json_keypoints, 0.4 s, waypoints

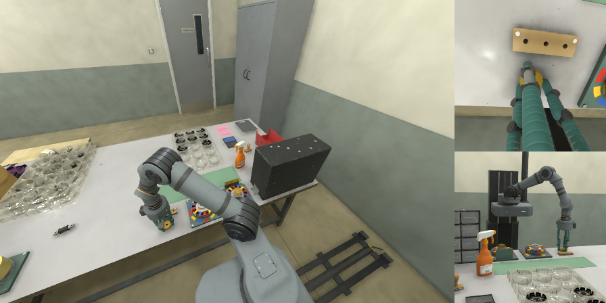R 479 299 15, 0 -1 -100, 76 -64 0, 40. Base. Camera 19 138 821, 71 -28 -64, -37 -93 0
{"arm": {"points": [479.2, 299.5, 134.5, 455.7, 318.1, 14.5, 501.4, 279.6, 14.5]}, "base": [0.0, 0.0, 0.000]}

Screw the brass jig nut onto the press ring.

{"arm": {"points": [481.1, 287.0, 190.3, 471.9, 291.9, 70.3, 489.7, 281.1, 70.3]}, "base": [0.0, -0.1, 0.000]}
